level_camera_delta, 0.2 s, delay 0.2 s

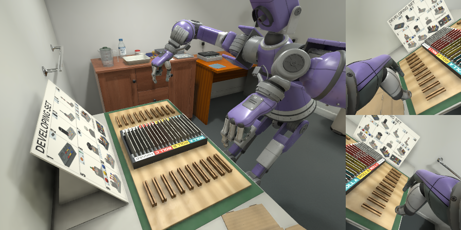R -56 324 856, 0 100 0, -90 0 -44, 30, tips 15 16 124, 15 78 125, 6 43 75, -10 40 66. L 173 323 395, 0 100 0, 90 0 44, 29, tips 15 -16 125, 15 -77 126, 6 -43 74, -10 -41 66. Base. Camera 1348, 0 52 85, 100 0 0

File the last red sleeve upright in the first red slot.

R500499504500500500500t500500500i500499500m500500500r500500499 L500500500500500500501t500500500i499499500m500500500r500500500 B500500500
